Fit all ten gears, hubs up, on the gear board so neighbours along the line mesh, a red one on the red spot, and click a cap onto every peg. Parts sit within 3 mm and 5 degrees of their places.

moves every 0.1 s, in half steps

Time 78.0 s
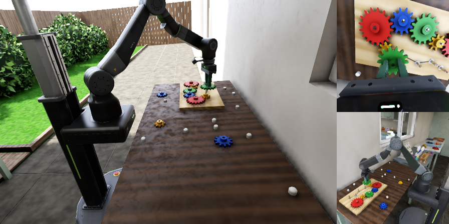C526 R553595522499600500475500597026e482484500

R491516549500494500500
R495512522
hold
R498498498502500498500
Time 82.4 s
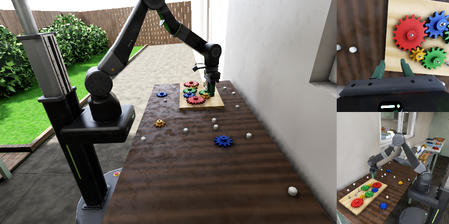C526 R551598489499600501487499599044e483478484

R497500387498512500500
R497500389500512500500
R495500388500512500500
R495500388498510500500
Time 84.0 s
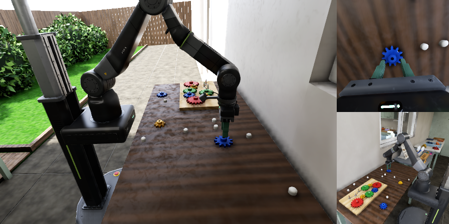C526 R549606410500600500517500599044e491483440

hold
hold
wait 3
R499500504
hold
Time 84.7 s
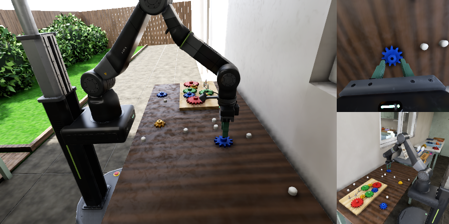C526 R549606410500600500517500599044e491483440

hold
hold
R496526497
R492550497
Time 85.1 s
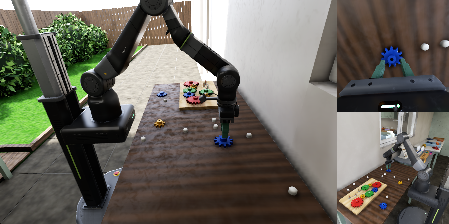C526 R549610410500600500517500599044e492484440

R494548497
R496526499
R498510500
hold
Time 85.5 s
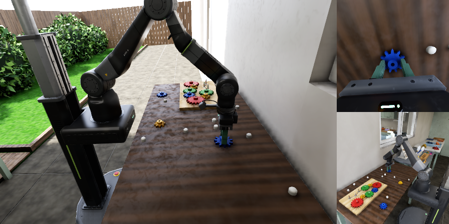C526 R549615409500600500517500599044e495488439

hold
R498500502500500500460
R498500502500500500460
R498502502500500500460
R500502502500500500462
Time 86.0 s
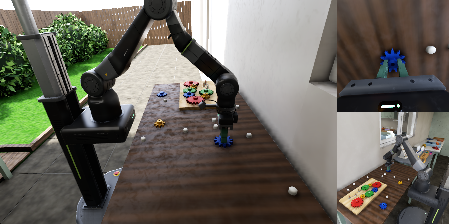C526 R549615409500600500517500599025e495488439

hold
hold
R498502500
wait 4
R498478502
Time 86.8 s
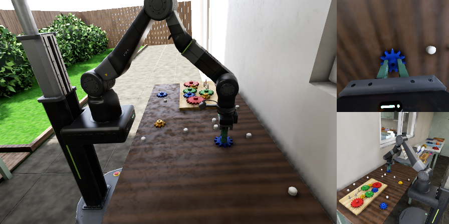C526 R549614409500600500517500599025e495488439

R499452508500498500500
R501426538500492500500
R502420573500488500500
R506434604498486500500
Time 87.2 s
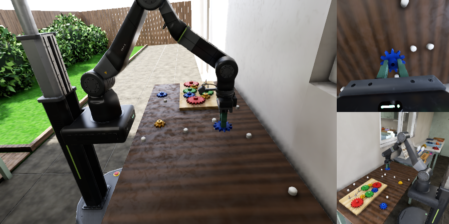C526 R549601417500600500512500599025e488479445

R506460620500486500500
R507482628502486502500
R506494630502486500500
R508500632500486500500
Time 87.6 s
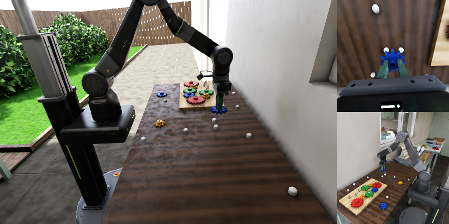C526 R551595447500600500500500600025e485475459

R506500630500486500500
R506500630502486500500
R506500630502486498500
R506502630502486498500
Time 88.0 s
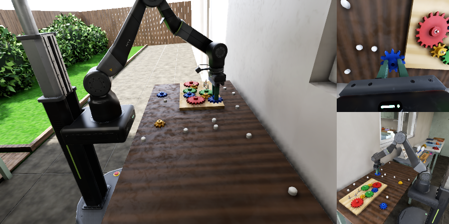C526 R553595476500600500490500599025e484476474

R506502630502486500500
R506500630502486500500
R508500630500486500500
R507502628500486500500
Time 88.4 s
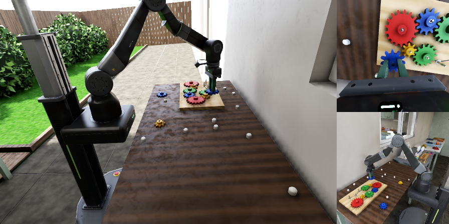C526 R555595504500600499479500598025e484480488

R507502628502486500500
R507500628502486498500
R507500628502488498500
R507502628502488500500
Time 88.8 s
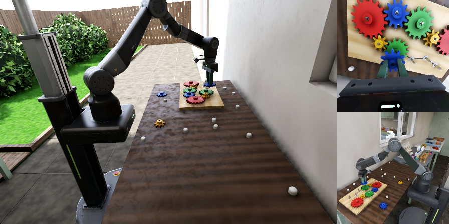C526 R557595532500600500470500595025e484487502

R506504622502486500500
R504510591502490500500
R501516553502494498500
R501512520
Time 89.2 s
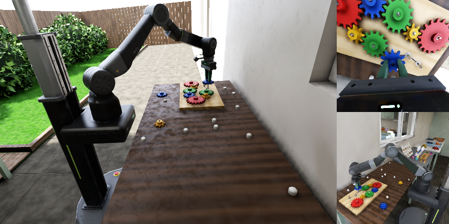C526 R558598550500600501464499593025e485496512

R499502504500498500500
R498500498
hold
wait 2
R499500496
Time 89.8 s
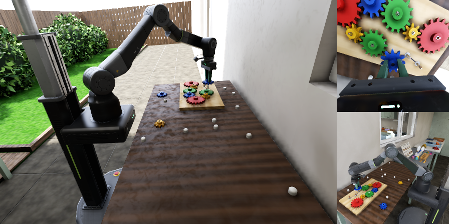C526 R558598550499600500463499593025e485497513

R497500494
hold
hold
hold
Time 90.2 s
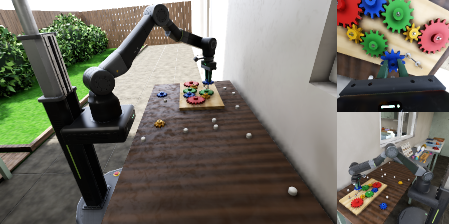C526 R558598549499600500463499593025e485496513

R498508500
R498516498
R498524498
R498528498
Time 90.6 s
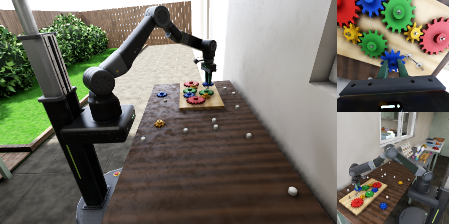C526 R558602549499600500463500593025e486498513

R498530500
R498530498
R498526498
R498518498
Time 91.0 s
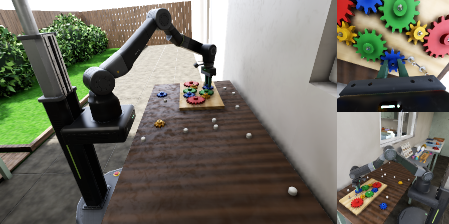C526 R558607549499600500463499593025e487501515

R498512498
hold
R498502498
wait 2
R498502498500500500519
hold
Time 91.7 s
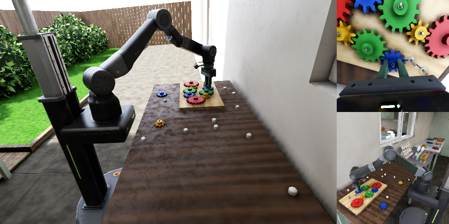C526 R558609549499600500463499593025e488502515

hold
hold
hold
R498498500
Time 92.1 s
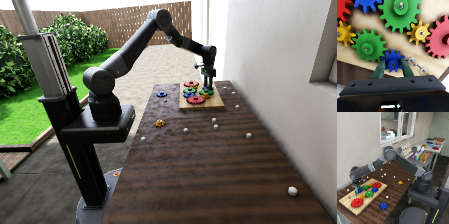C526 R558609549499600500463499593044e488502515

hold
hold
hold
R497478495500502500500
R491454489
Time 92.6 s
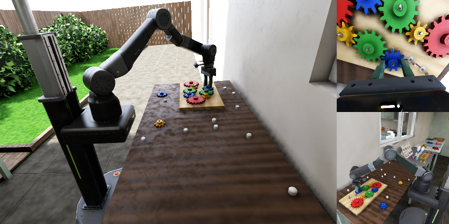C526 R558606549499600500464499593044e487501515

R473446460500506502500
R451456429497512504500
R440474411497514504500
R436490406499512504500
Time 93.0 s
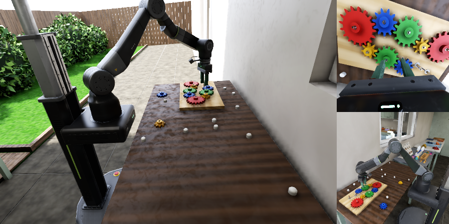C526 R548598534497600500472500596044e481487506

R434498404499512506500
R432500406497512506500
R432500406497512504500
R430500408499514504500
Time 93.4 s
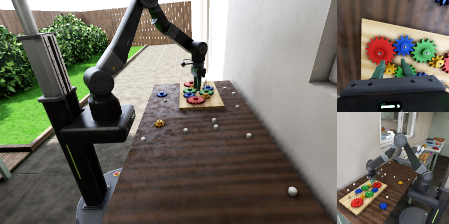C526 R534598514494600499480500598044e475476496

R430500408499514504500
R430500408497512506500
R428500409497512506500
R425500411499512504500
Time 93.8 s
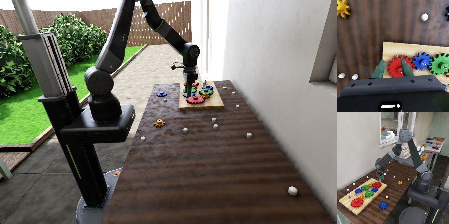C526 R520597497491600499489500599044e469468486

R425502411499512504500
R425502413499514506500
R423502415499514506500
R421502414499512504500
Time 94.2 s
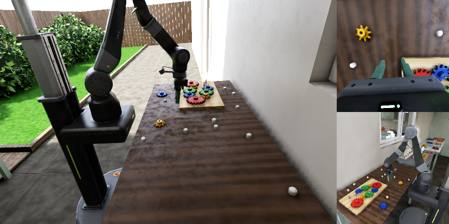C526 R502598476487599501500499600044e462462477

R421504414499512504500
R423508417499512506500
R424518419497512506500
R428528423497512504500
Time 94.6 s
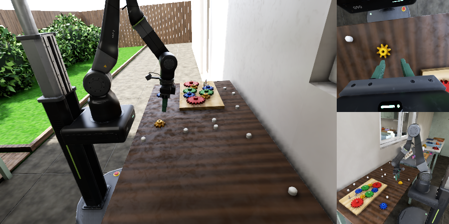C526 R485600459484599502509500600044e458459468

R447534446499510504500
R470536472500506502500
R489524488
hold
